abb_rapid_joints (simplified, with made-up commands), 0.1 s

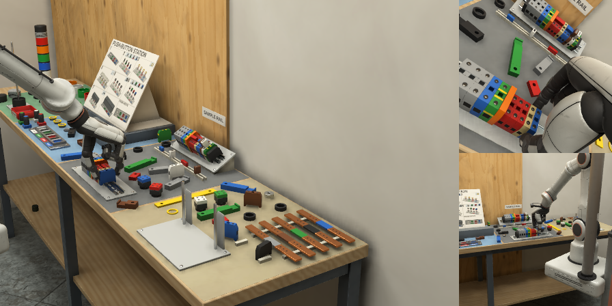R joints 15 -4 134 -24 16 22, 532 -126 826, 0 1 -100, 92 -40 -1, 26, tips 19 34 176, 21 99 177, 9 64 89, -14 61 79, -31 59 72. Torso joints 379. Base. Camera -709 -1437 1532, 77 53 -34, 57 -82 0
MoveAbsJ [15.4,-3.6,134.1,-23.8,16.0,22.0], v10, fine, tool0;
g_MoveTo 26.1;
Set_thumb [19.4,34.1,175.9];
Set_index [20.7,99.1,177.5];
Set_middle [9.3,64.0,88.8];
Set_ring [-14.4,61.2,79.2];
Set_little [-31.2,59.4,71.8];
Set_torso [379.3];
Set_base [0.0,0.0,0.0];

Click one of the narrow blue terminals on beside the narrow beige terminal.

MoveAbsJ [15.3,-4.4,133.5,-22.7,17.8,20.1], v50, fine, tool0;
g_MoveTo 12.6;
Set_thumb [19.4,33.1,175.9];
Set_index [20.7,100.1,177.5];
Set_middle [9.3,64.0,88.7];
Set_ring [-14.9,61.0,79.6];
Set_little [-30.6,59.4,71.9];
Set_base [0.0,-0.1,0.0];
